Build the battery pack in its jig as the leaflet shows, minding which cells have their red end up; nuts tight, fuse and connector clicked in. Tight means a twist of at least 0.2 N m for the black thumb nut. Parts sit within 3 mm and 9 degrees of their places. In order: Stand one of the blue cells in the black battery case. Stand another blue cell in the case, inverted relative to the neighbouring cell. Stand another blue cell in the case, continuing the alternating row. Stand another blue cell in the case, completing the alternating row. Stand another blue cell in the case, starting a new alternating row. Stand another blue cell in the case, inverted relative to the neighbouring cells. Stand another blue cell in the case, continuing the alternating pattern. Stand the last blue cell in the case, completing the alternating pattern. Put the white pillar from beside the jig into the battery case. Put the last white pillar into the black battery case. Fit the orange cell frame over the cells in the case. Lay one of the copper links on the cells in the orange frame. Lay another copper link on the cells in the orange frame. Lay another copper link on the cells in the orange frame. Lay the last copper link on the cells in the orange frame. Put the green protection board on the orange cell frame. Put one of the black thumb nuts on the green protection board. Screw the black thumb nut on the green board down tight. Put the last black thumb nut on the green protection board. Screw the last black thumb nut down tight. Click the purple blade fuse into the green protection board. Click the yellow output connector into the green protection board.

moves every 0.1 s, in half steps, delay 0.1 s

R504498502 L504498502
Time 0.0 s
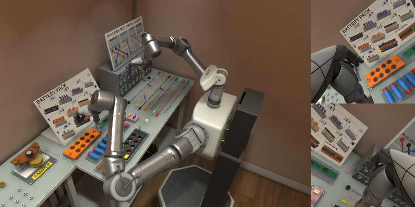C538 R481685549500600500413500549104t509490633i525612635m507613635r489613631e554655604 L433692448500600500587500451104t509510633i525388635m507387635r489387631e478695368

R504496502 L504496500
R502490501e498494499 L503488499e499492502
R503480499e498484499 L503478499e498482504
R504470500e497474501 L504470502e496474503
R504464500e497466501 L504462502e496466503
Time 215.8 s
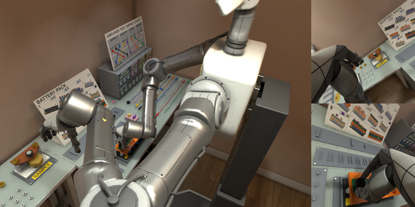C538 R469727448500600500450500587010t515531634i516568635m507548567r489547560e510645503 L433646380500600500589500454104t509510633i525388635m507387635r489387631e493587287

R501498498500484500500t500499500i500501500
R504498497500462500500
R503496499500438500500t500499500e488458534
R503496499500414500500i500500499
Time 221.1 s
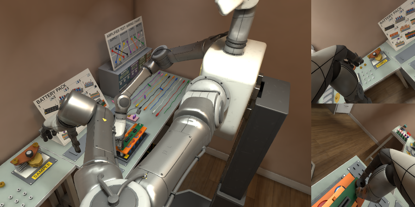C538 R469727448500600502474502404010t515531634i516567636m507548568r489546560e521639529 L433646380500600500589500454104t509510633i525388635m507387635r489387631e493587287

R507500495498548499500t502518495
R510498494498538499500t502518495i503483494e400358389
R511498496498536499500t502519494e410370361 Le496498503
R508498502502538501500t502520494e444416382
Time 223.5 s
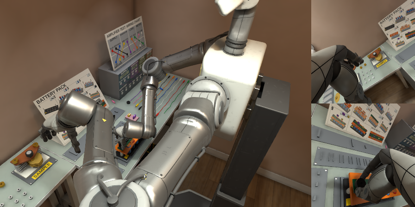C538 R469727448500600500449500586011t515531634i517568636m507548568r489546560e509643502 L433646380500600500589500454104t509510633i525388635m507387635r489387631e493587287

R504498500500454500500t500499500e490470522
R503496499500428500500t500499500i501500500
R503496499498406499500t500498500i501501500
R504496500498394499500t499494500i500505499m500500502r500499502e504450569
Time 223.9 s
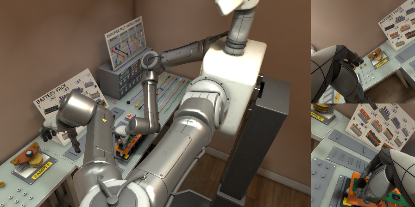C538 R469727448500600501425499566013t515530634i517571636m507548568r489546560e508637507 L433646380500600500589500454104t509510633i525388635m507387635r489387631e493587287

R505496503498390499500t499493500i500508499m500499506r500499506
R504496502498388499500t499495500i499506499m500500506r500499506e504438560
R504496502498388499500t500499500i499502500m500500507r500499506e501436545
R502498501498390499500m500500506r500499505
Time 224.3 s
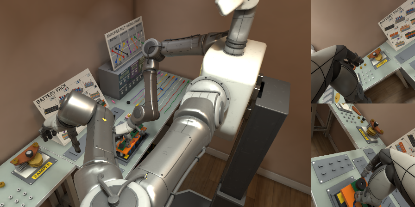C538 R469727447500600502402500482024t514523634i517578635m507548574r489545566e508625520 L433646380500600500589500454104t509510633i525388635m507387635r489387631e493587287

R501498503498390499500m500499505r500499504e506464529
R503498504496388498500i500499500m500500502
R503496504496390498500m500500501r500499501
R503498504499390497500m500500501
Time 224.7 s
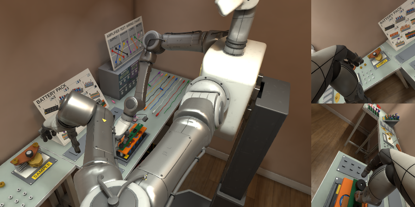C538 R469727447499600501445501416022t514524634i516578636m507547579r489544571e508617526 L433647380500600500589500454104t509510633i525388635m507387635r489387631e493587287

R501498503499390497500r500500501e491528469
R499498502499390497500
R501500503499390497500
R501498498499390497500
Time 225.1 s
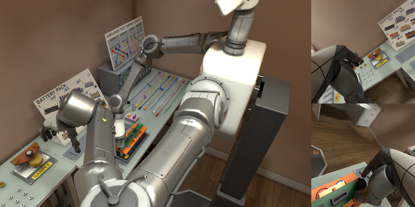C538 R469727448499600501523501403022t514524634i516578636m507547580r489544572e507621521 L433646380500600500589500454104t509510633i525388635m507387635r489387631e493587287

R501496498501390498500
R501496498501390498500
R502498496501390498500e484536381
R502498496500390500500e498546394
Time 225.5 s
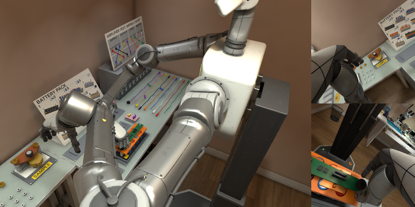C538 R469727448499600500581500441022t514524634i516578636m507547580r489544572e500625500 L433647380500600500589500454104t509510633i525388635m507387635r489387631e493587287

R503500499502392501500e503540406
R504500500503412499500e505528427
R504498497503438499500e504520451
R504498497502468501500
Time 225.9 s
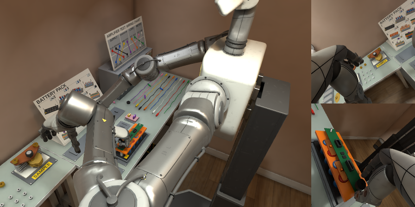C538 R469727448500600499599500517022t514524634i516578636m507547580r489544572e500631484 L433646380500600500589500454104t509510633i525388635m507387635r489387631e493586287

R503498499502488501500
hold
hold
Rt500501500i500498500
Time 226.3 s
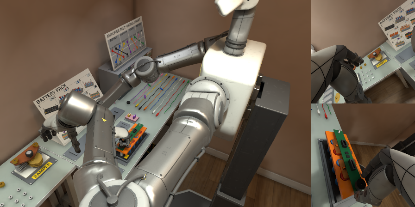C538 R469727448500600500596500527022t514524634i516578636m507547580r489544572e500632481 L433646380500600500589500454104t509510633i525388635m507387635r489387631e493587287

Rt501504500i500495500
Ri500494500
Rt501504500i500494500
Rt501504500i500494500
Ri500494500
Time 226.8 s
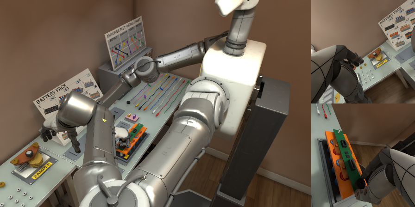C538 R469727448500600500596500527015t515528634i517572636m507547580r489544572e500632481 L433646380500600500589500454104t509510633i525388635m507387635r489387631e493587287

Rt500499500i500496500
Rt500505499i501493498m500500499r500500499
Rt501512497i502488496m500500497r500500497
Rt502518495i503483494m500500496
R504498502500502500500t501517495r500500497
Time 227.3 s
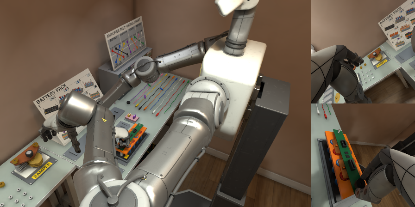C538 R469727448500600500596500527011t515530634i517568636m507547578r489544570e500632481 L433646380500600500589500454104t509510633i525388635m507387635r489387631e493587287

R502498501500522500500t501517495i502483494m500500497r500500497e510520507
R502498501500550500500t501517495m500500497r500500497
R504498502499578502500t501516496m500500497r500500497
R504498502499596502500t501516496m500500497r500501497
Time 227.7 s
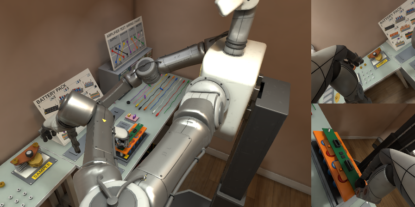C538 R469727448500600500600500509010t515531634i516568635m507547575r489544566e502635484 L433646380500600500589500454104t509510633i525388635m507387635r489387631e493587287

R504498502499606502500t501516495m500500497r500501497
R504498502500610500500t501517495m500500497r500501497
R504498502498612499500t501517495m500500497
R504498502497612501500t501516495m500501497r500501498
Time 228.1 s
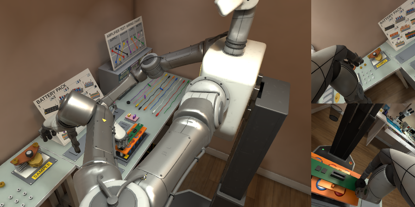C538 R469727447500600501580501440010t515531634i516567635m507548571r489545562e507639503 L433646380500600500589500454104t509510633i525388635m507387635r489387631e493587287

R505498503499612502500t501516495
R505498503499610502500t501516495r499501499
R505498503496606503500t501516495
R504498500498600504500t501516495r500501500e499442544
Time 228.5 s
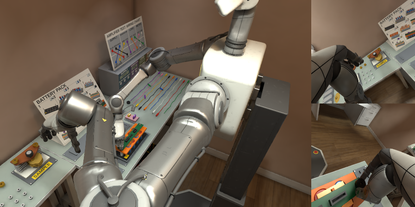C538 R469728448500600502511502401011t515531634i516568635m507548568r489546560e517640524 L433646380500600500589500454104t509510633i525388635m507387635r489387631e493587287

R506498496499586502500t501516496i503482494e448388501
R507498495497568501500t501516496
R510498494496554500500t501517496i503483495e397350388
R510498498498548499500t501517495i503484495e414376365 Le496500503
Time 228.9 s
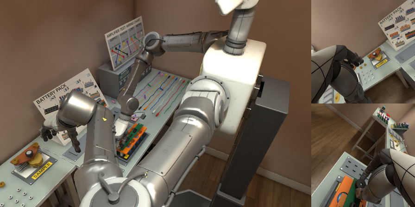C538 R468728447500600500446500416011t515530634i517566635m507548568r489547560e509619525 L433647380500600500589500454104t509510633i525388635m507387635r489387631e493587287

R506498501502550501500t501518495i502487496e445420380
R506498501502558501500t501519495i502486495e475468432
R505498503502564501500t501518495e491498469
R506500505504568502500t501520494e496514480
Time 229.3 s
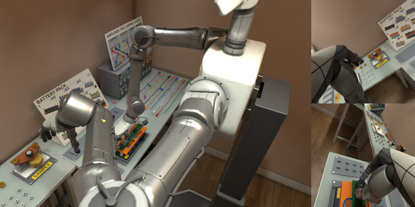C538 R468727447501600499421500439011t515529634i517565635m507548568r489547560e496601504 L432647379500600500589500454104t509510633i525388635m507387635r489387631e493587287

R505500503504582502500t501519495e503534495 Le496500505
R504498500502600501500t501517495e514568518
R506498501502608501500t501517495e530610535
R507500499504610502500t501518495e547646532
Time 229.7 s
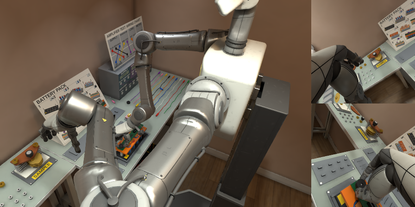C538 R468727447500600499400500504011t515530634i517566635m507548568r489547560e497608504 L433647380500600500589500454104t509510633i525388635m507387635r489387631e493588287

R506500501504610500500t501517495e557658510
R508500502503608499500t501517495
R509500500503588499500t501517495
R507500499502562501500t501517495i503484494
